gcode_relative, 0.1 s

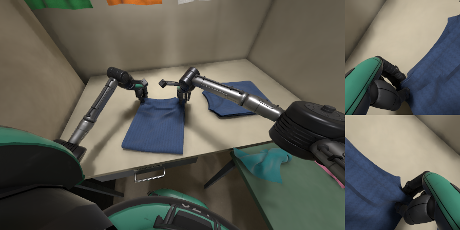R 562 125 896, -9 -3 -100, 93 35 -10, 1, tips 19 44 122, 22 61 127, 5 58 126, -12 52 122, -27 54 109. L 525 337 895, -9 0 -100, -100 3 9, 2, tips 18 -43 122, 21 -62 126, 4 -59 125, -13 -53 121, -28 -55 109. Base. Head 17 46. Camera 111 24 1340, 61 21 -77, 29 -96 -2

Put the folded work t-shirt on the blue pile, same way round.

T1 G91 G1 X-0.3 Y0.0 Z1.5 A0.1 B-0.2 C0.0 S0.0
T1 M100 (thumb) -0.1 0.9 -1.0
T1 M100 (ring) 0.0 -0.9 0.0
T2 G91 G1 X-0.4 Y0.0 Z1.6 A0.0 B-0.4 C0.1 S0.0
